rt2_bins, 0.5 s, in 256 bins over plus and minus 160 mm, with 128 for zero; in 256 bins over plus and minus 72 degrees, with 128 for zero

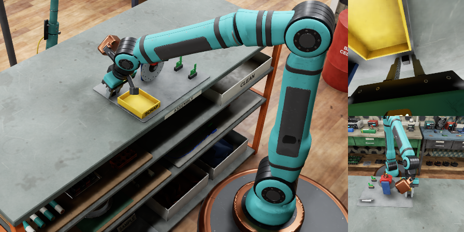R 628 248 22, 41 2 -91, -5 100 0, 30. Camera -399 1029 1071, 51 -54 -67, -70 -71 4

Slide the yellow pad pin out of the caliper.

0 127 128 141 128 128 128 185
